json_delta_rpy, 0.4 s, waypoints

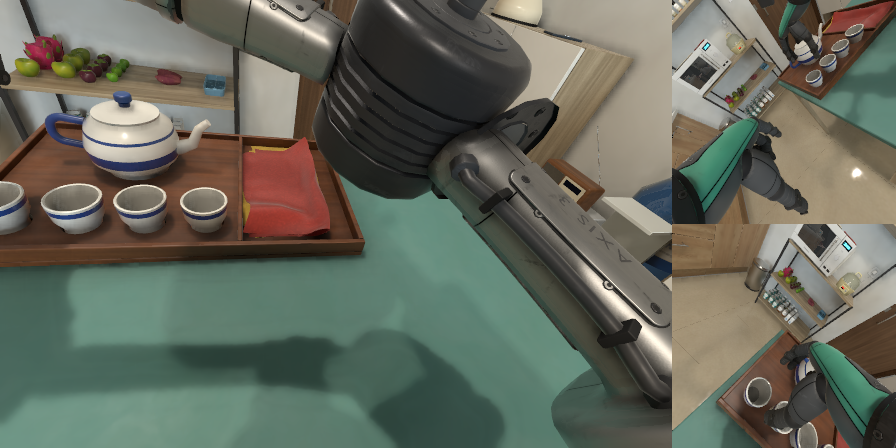R 652 126 137, 0 1 -100, 100 -2 0, 72, tips 15 3 125, 24 90 126, 6 90 125, -10 40 60, -21 40 56. L 510 391 152, 1 0 -100, -86 50 -1, 69, tips 15 11 123, 15 -103 124, 6 -44 75, -10 -40 66, -21 -39 59. Base. Head -29 20. Camera 257 -44 323, 62 -45 -64, -44 -88 19

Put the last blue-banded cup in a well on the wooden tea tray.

{"right": {"position": {"x": -56.5, "y": -36.8, "z": 57.9}, "rotation": {"roll": 0.0, "pitch": 0.1, "yaw": 0.0}, "grip": 0.76, "thumb": {"thumb_x": 0.1, "thumb_y": -1.0, "thumb_z": -0.1}, "index": {"index_x": 0.0, "index_y": 0.9, "index_z": -0.1}, "middle": {"middle_x": 0.0, "middle_y": 0.9, "middle_z": 0.0}, "ring": {"ring_x": -0.3, "ring_y": 0.1, "ring_z": 5.5}, "little": {"little_x": 0.2, "little_y": -0.2, "little_z": 3.3}}, "left": {"position": {"x": 0.0, "y": -0.2, "z": -0.1}, "thumb": {"thumb_x": 0.0, "thumb_y": 0.0, "thumb_z": 0.1}, "index": {"index_x": 0.0, "index_y": -0.2, "index_z": 0.3}, "middle": {"middle_x": -0.3, "middle_y": -0.1, "middle_z": 0.2}, "ring": {"ring_x": 0.0, "ring_y": 0.1, "ring_z": 0.0}, "little": {"little_x": 0.1, "little_y": -0.6, "little_z": -0.2}}, "head": {"pan": 0.1, "tilt": 0.0}}
